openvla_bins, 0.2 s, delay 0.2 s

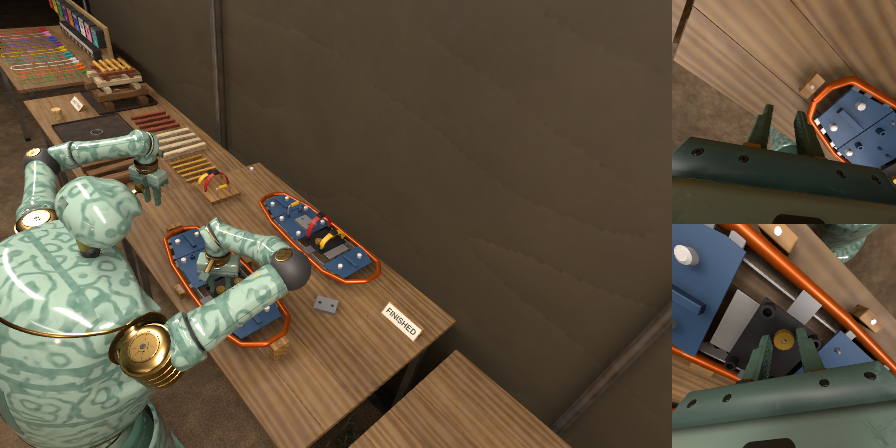R -339 188 1227, -13 77 63, -99 -8 -10, 33. L -607 -79 1384, -13 77 62, 93 32 -20, 29. Base. Camera 1829, 12 -77 -62

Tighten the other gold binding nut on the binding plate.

128 128 128 128 128 128 77 128 128 128 128 128 128 68 128 128 128
